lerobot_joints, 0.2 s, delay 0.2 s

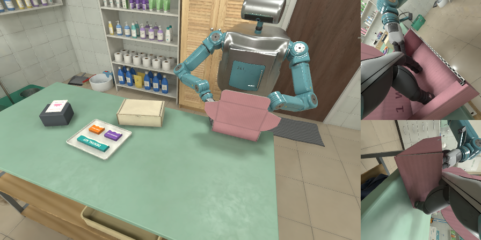R joints 50 38 -50 106 56 -43 -56, 571 -88 803, 66 9 -75, -3 99 10, 4, tips 13 38 123, 20 56 123, 4 58 124. L joints 56 24 -44 94 68 -78 -42, 522 65 797, 10 0 -100, -6 100 -1, 71, tips 14 -4 125, 20 -88 125, 4 -92 125. Torso joints 207. Base. Camera 1382 25 1465, -73 -28 -63, -38 92 3
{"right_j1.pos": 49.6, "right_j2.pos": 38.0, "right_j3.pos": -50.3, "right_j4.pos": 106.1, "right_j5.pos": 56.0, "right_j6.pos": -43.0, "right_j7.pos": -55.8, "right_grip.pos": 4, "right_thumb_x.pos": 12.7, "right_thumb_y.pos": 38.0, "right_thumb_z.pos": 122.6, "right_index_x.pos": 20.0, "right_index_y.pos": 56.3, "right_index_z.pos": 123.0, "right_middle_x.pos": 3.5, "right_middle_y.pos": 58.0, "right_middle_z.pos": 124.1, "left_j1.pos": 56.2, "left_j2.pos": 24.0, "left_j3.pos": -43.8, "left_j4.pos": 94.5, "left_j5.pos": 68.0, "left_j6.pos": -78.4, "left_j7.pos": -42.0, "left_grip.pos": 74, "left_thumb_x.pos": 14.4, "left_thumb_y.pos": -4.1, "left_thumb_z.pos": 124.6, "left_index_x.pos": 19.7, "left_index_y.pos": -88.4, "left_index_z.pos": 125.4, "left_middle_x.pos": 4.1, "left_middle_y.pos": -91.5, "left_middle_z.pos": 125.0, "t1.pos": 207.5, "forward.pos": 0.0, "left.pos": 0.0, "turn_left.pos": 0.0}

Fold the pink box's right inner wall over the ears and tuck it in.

{"right_j1.pos": 48.6, "right_j2.pos": 37.7, "right_j3.pos": -51.2, "right_j4.pos": 104.4, "right_j5.pos": 56.0, "right_j6.pos": -40.9, "right_j7.pos": -58.2, "right_grip.pos": 5, "right_thumb_x.pos": 13.7, "right_thumb_y.pos": 38.0, "right_thumb_z.pos": 122.6, "right_index_x.pos": 20.1, "right_index_y.pos": 57.4, "right_index_z.pos": 123.1, "right_middle_x.pos": 4.4, "right_middle_y.pos": 58.3, "right_middle_z.pos": 124.2, "left_j1.pos": 56.0, "left_j2.pos": 23.8, "left_j3.pos": -44.1, "left_j4.pos": 93.8, "left_j5.pos": 68.0, "left_j6.pos": -78.3, "left_j7.pos": -42.5, "left_grip.pos": 77, "left_thumb_x.pos": 15.4, "left_thumb_y.pos": -2.4, "left_thumb_z.pos": 124.6, "left_index_x.pos": 20.7, "left_index_y.pos": -90.6, "left_index_z.pos": 125.4, "left_middle_x.pos": 4.1, "left_middle_y.pos": -91.7, "left_middle_z.pos": 125.0, "t1.pos": 206.2, "forward.pos": 0.0, "left.pos": 0.0, "turn_left.pos": 0.0}
